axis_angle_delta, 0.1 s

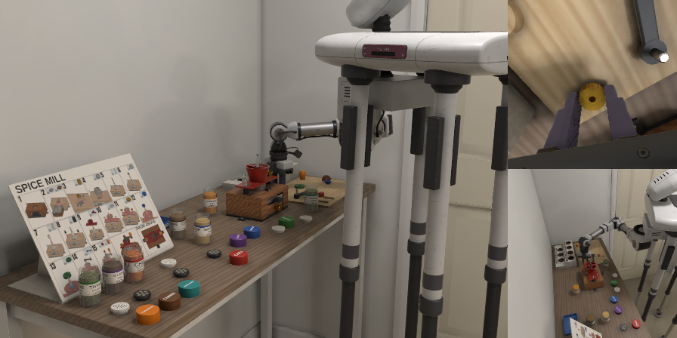R 665 -53 30, 0 0 -100, -100 -3 0, 27. Base. Camera -942 1361 620, 76 -61 -23, -63 -78 0

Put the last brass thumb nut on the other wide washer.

position: 0.0 0.0 0.8; gripper: 0.0
